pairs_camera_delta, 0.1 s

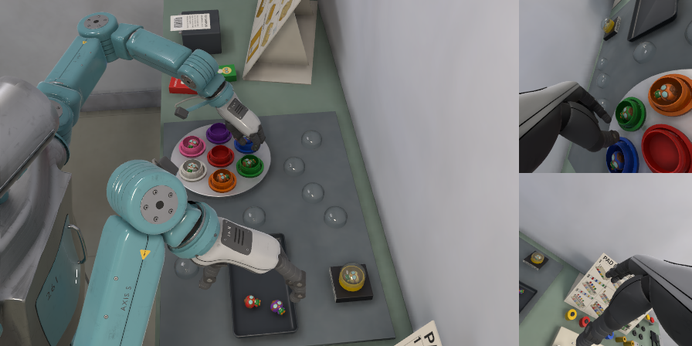R -12 146 759, 0 66 75, 100 5 -5, 96, tips 15 -12 123, 21 106 124, 4 106 125. L -26 -68 1362, 12 50 86, -85 -40 35, 8, tips 15 -30 124, 16 -63 125, 6 -44 75. Base. Camera 1896, 0 -66 -75

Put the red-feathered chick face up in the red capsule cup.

R: position x=+0 y=+0 z=+0 | L: position x=+4 y=+39 z=-36 rotation rx=-3.5 ry=+3.8 rz=+8.0 grip=+1 thumb thumb_x=+0 thumb_y=+0 thumb_z=+0 index index_x=+0 index_y=-1 index_z=+0 middle middle_x=+0 middle_y=+0 middle_z=+0 | base forward=+0 left=+0 turn_left=+0.0
